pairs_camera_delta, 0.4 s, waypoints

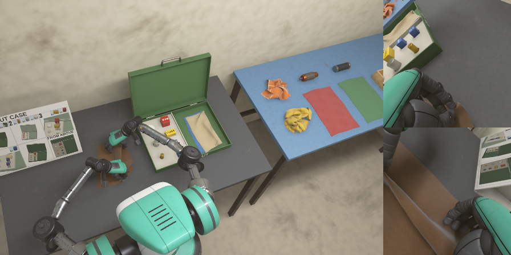R -397 116 1812, -13 54 83, -93 23 -29, 56, tips 15 11 124, 21 82 125, 3 82 126, -13 83 121, -27 85 109. L -357 253 1705, -12 55 83, -91 27 -30, 0, tips 16 -45 122, 21 -58 126, 4 -55 124, -12 -52 121, -28 -53 109. Base. Camera 1637, 12 -54 -83

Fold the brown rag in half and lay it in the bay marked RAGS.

R: position x=-1 y=+4 z=+4 grip=+1 thumb thumb_x=+0 thumb_y=+1 thumb_z=+0 index index_x=+0 index_y=+0 index_z=+0 middle middle_x=+1 middle_y=+0 middle_z=+0 ring ring_x=+0 ring_y=+0 ring_z=+0 little little_x=+0 little_y=+0 little_z=+0 | L: position x=+0 y=+0 z=+0 thumb thumb_x=+1 thumb_y=-9 thumb_z=-3 index index_x=-2 index_y=+10 index_z=-4 middle middle_x=+0 middle_y=+2 middle_z=-1 ring ring_x=+0 ring_y=+0 ring_z=+0 little little_x=+0 little_y=+0 little_z=+0 | base forward=+0 left=+0 turn_left=+0.0
